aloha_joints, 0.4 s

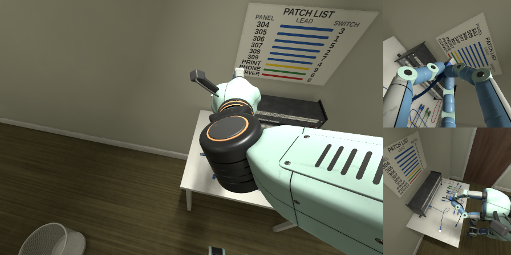R joints -51 -17 135 80 -52 -2, 399 193 501, 95 0 -30, 15 -87 47, 5, tips 0 -13 146, 3 2 142, -11 10 146. Torso joints 266. Base. Camera 47 226 758, 61 13 -79, 21 -98 0
[-0.898, -0.304, 2.354, 1.395, -0.906, -0.036, 0.04, 0.000, -0.013, 0.146, 0.003, 0.002, 0.142, -0.011, 0.010, 0.146, 0.266, 0.000, 0.000, 0.000]

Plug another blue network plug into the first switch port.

[-0.882, -0.293, 2.359, 1.373, -0.894, -0.013, 0.00, 0.001, -0.006, 0.143, 0.001, 0.000, 0.140, -0.004, 0.002, 0.142, 0.266, 0.000, 0.000, 0.000]
